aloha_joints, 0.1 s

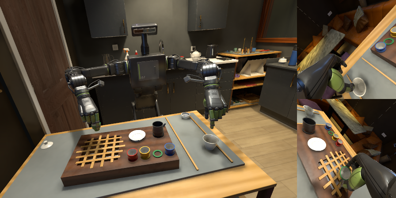R joints 94 68 -90 91 91 -57 0, 547 -359 167, 0 0 -100, 92 39 0, 25, tips 15 19 125, 15 71 125, 7 46 63, -10 43 56, -22 41 51. L joints 89 22 -77 54 71 -65 17, 696 144 180, -1 1 -100, -96 26 1, 38, tips 15 -10 124, 15 -83 126, 6 -43 74, -10 -40 66, -21 -39 60. Torso joints 357. Base. Camera 1191 -202 536, -91 15 -39, 20 98 -7
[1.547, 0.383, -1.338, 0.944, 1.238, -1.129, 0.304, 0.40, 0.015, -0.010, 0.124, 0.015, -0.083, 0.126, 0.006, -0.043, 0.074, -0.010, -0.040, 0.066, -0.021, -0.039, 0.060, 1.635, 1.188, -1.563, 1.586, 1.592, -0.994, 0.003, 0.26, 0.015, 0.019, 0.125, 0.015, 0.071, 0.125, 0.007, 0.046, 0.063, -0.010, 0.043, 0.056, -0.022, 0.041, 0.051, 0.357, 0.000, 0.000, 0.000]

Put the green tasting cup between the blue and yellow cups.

[1.546, 0.383, -1.338, 0.944, 1.237, -1.128, 0.305, 0.41, 0.015, -0.010, 0.124, 0.015, -0.084, 0.126, 0.006, -0.044, 0.074, -0.010, -0.040, 0.066, -0.021, -0.039, 0.059, 1.643, 1.052, -1.562, 1.549, 1.505, -1.004, 0.162, 0.10, 0.016, 0.028, 0.123, 0.016, 0.062, 0.124, 0.007, 0.045, 0.063, -0.010, 0.042, 0.056, -0.021, 0.041, 0.051, 0.357, 0.000, 0.000, 0.000]
